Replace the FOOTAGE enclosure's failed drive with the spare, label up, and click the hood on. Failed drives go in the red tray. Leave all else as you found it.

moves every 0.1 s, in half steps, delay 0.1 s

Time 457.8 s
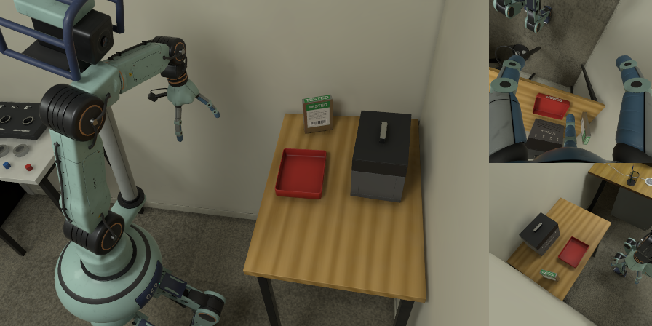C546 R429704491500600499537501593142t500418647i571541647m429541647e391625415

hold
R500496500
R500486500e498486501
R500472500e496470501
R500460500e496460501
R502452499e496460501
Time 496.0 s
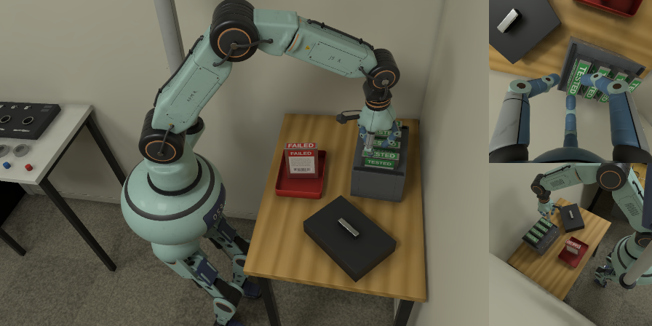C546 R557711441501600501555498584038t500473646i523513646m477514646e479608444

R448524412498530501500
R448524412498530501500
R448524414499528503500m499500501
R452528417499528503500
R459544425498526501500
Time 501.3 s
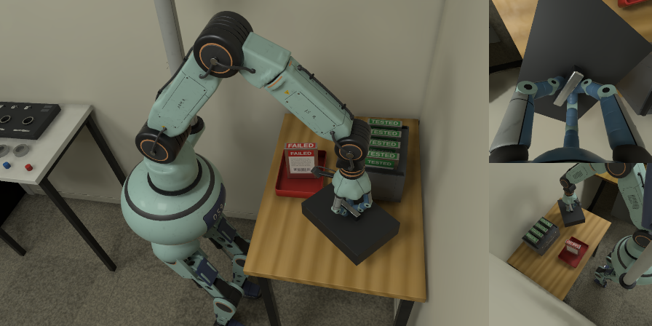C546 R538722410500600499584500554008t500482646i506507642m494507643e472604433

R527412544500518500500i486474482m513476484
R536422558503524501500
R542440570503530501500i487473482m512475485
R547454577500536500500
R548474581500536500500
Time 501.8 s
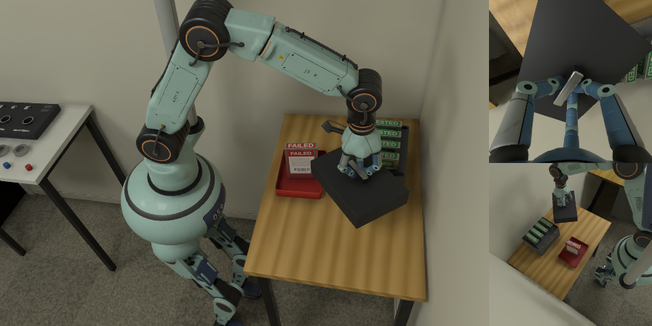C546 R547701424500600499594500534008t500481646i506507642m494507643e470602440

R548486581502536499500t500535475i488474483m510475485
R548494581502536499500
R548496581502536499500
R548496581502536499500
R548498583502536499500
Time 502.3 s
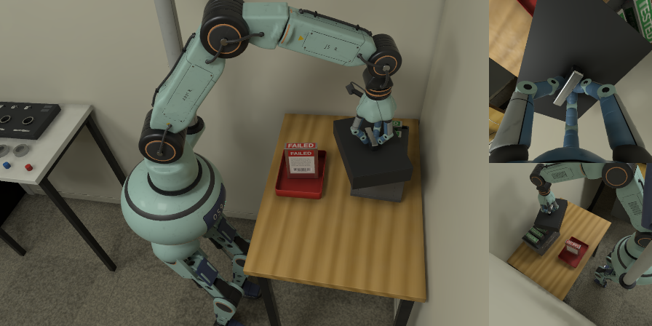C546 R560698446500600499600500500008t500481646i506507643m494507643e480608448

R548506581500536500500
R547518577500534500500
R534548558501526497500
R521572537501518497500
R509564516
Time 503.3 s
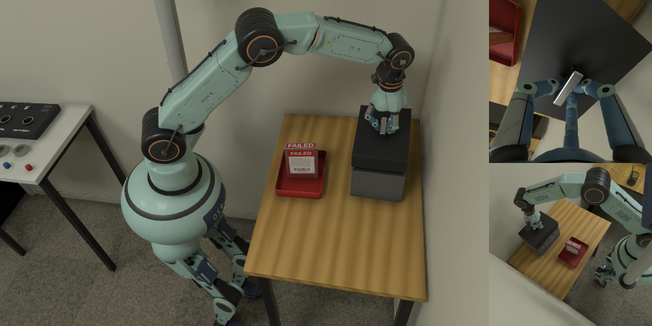C546 R573714466500600499595500469008t500481646i506507643m494507643e492621456

hold
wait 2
R502504499498500501500
R504510499t500536473i489474484
R504514499498500501500
R502516499
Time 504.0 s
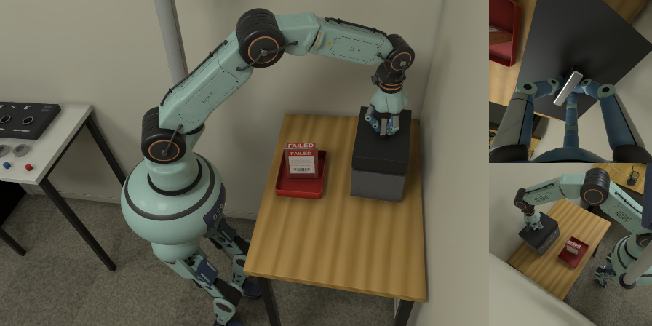C546 R573716466500600498595500469008t500481646i506507643m494507643e493622456

R500516500498500501500
R498514501
R500514500
R500516500
R500522500
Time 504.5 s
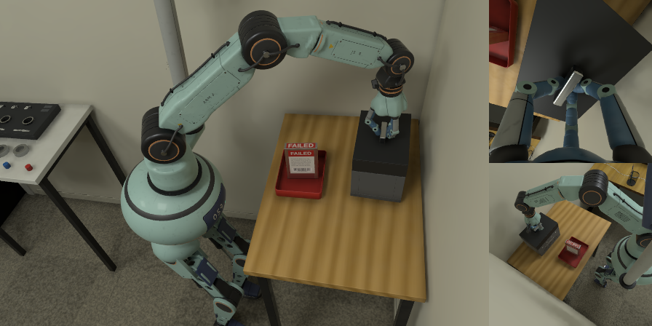C546 R573719466500600498595499469008t500481645i506507643m494507643e494623457

R500526500
R500528500t500532481i473481474m527481473
hold
hold
hold
R502516499
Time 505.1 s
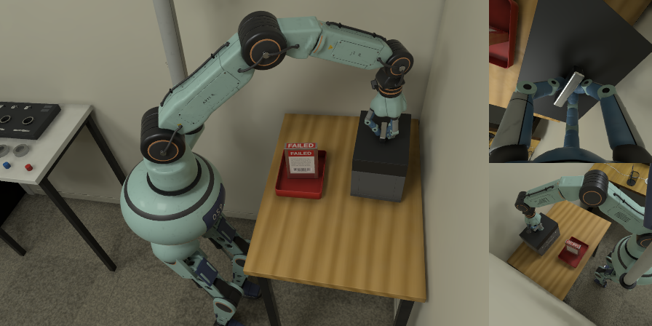C546 R573719466500600498595500469008t500483645i505508642m495508642e494624457

R502508499
R502500499
R502492499
R502492499
hold
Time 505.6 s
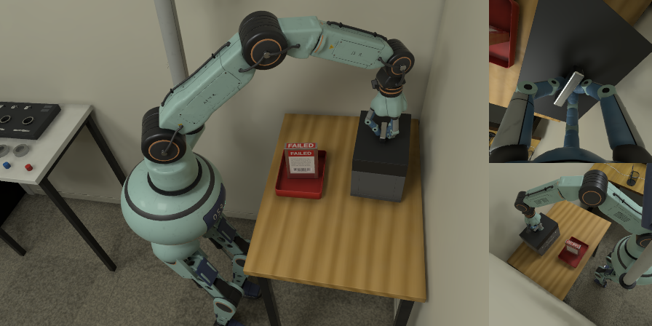C546 R573719466499600498595500469008t500482646i505508642m495508643e494623457

hold
R502496499t500517492i485489489m515489489
Rt500500499i499500500m501500500
Rt500498500i502501500m498501500
Rt500497500i503502500m497502500
Rt500491500i512506501m488506501
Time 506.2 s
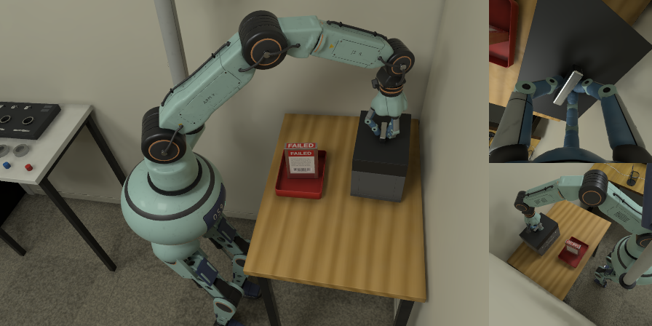C546 R573718466499600498595500469014t500478646i508509643m492509643e494623457

R498494501t500476500i524511503m476511503
R498482501t500471500i531515503m469515503
R497466499t500482500i525511502m475511502
R491442499
R478422497
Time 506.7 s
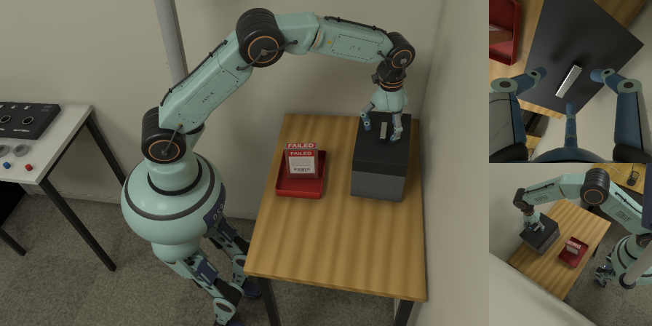C546 R573710466500600498595500469080t500450647i540524647m460524647e491620456

R450424495i503501500m497501500
R424440493
R408458490
R399470489
R400476491
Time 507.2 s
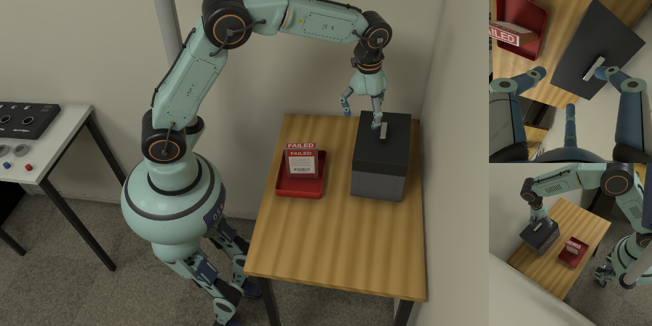C546 R552695464500600498595499469084t500450647i543525647m457525647e472602453

R408480490
R429484494
R454490496
R479496499
hold
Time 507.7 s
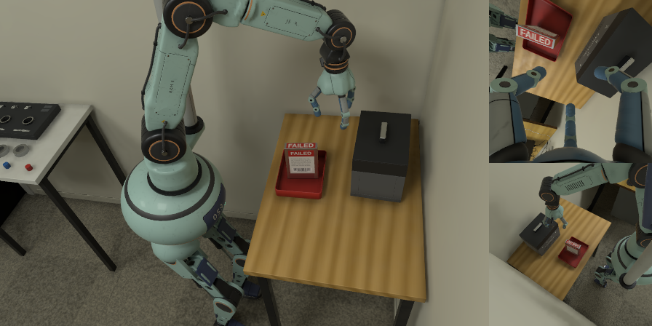C546 R536692463500600497595499469084t500450647i543525647m457525647e458594451

hold
hold
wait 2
R500502500
hold
hold
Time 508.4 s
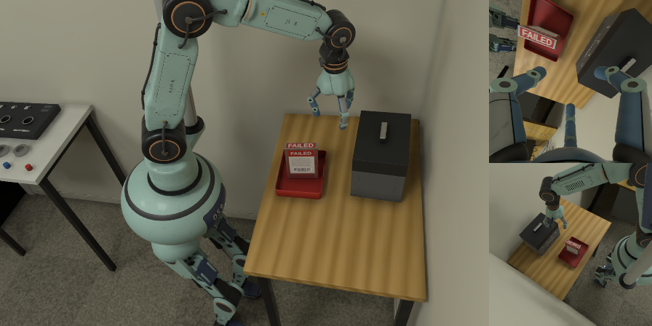C546 R536692463499600497595500469084t500450647i543525647m457525647e458594451

hold
hold
hold
hold
hold
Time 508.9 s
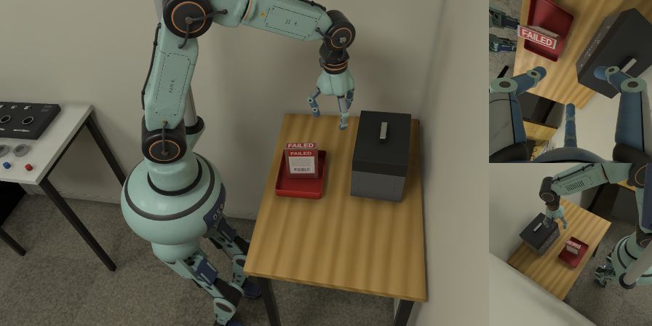C546 R536692463499600497595500469084t500450647i543525647m457525647e458594451

hold
hold
hold
hold
hold
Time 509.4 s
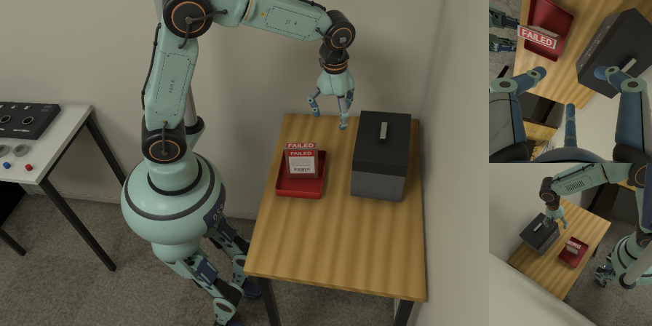C546 R536692463499600497595500469084t500450647i543525647m457525647e458594451

done
